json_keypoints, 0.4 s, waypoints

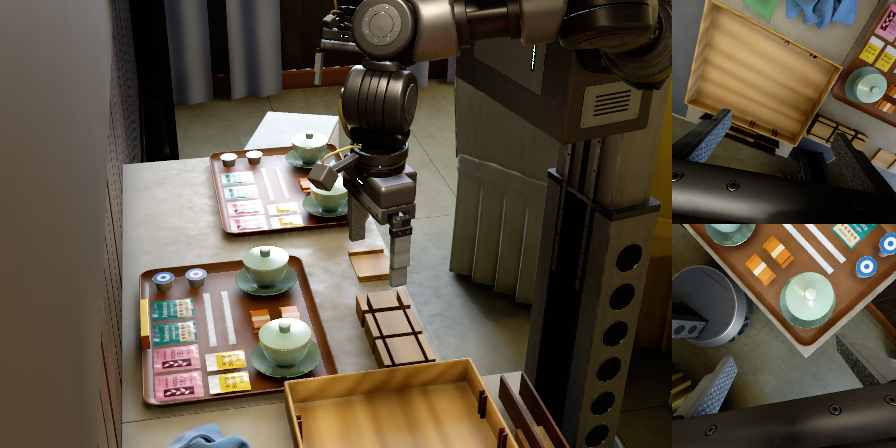R 190 -581 185, 23 25 -94, 74 -67 0, 110. L 563 387 345, 0 0 -100, 0 -100 0, 110. Base. Camera 1005 1289 949, -34 -80 -49, -92 39 0
{"right": {"points": [162.8, -610.5, 298.0, 142.2, -537.0, 184.9, 238.1, -624.1, 185.1]}, "left": {"points": [563.4, 386.7, 465.1, 563.4, 321.6, 345.2, 563.4, 451.6, 345.1]}, "base": [0.0, 0.0, 0.000]}

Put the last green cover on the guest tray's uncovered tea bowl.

{"right": {"points": [129.4, -616.2, 316.3, 108.4, -542.3, 203.7, 204.4, -629.3, 203.1]}, "left": {"points": [563.6, 386.5, 465.1, 563.7, 321.5, 345.1, 563.8, 451.5, 345.1]}}
